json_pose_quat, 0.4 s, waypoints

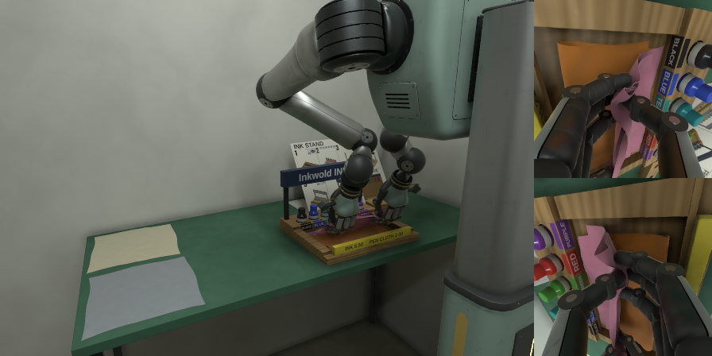R 336 -116 65, 44 0 -90, -90 0 -44, 0, tips 0 -5 143, 23 0 144, 0 10 148, -23 -2 144. L 358 51 62, 45 0 -89, 89 -1 45, 0, tips 0 5 143, 23 1 144, 0 -11 148, -23 0 144. Base. Camera -446 637 490, 88 -40 -26, -42 -91 -3
{"right": {"position": [0.336, -0.116, 0.065], "rotation": [0.163, -0.689, 0.688, -0.159], "gripper": 0.000, "thumb": [0.000, -0.005, 0.143], "index": [0.023, 0.000, 0.144], "middle": [0.000, 0.010, 0.148], "ring": [-0.023, -0.002, 0.144]}, "left": {"position": [0.358, 0.051, 0.062], "rotation": [0.163, 0.691, 0.685, 0.163], "gripper": 0.000, "thumb": [0.000, 0.005, 0.143], "index": [0.023, 0.001, 0.144], "middle": [0.000, -0.011, 0.148], "ring": [-0.023, 0.000, 0.144]}, "base": [0.000, 0.000, 0.000]}

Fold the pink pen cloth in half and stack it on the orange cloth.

{"right": {"position": [0.339, -0.117, 0.066], "rotation": [0.161, -0.689, 0.689, -0.156], "thumb": [0.000, 0.004, 0.138], "middle": [0.000, -0.001, 0.143], "ring": [-0.023, -0.002, 0.143]}, "left": {"position": [0.360, 0.051, 0.062], "rotation": [0.160, 0.691, 0.686, 0.161], "thumb": [0.000, -0.004, 0.138], "index": [0.023, 0.000, 0.144], "middle": [0.000, 0.002, 0.143]}}
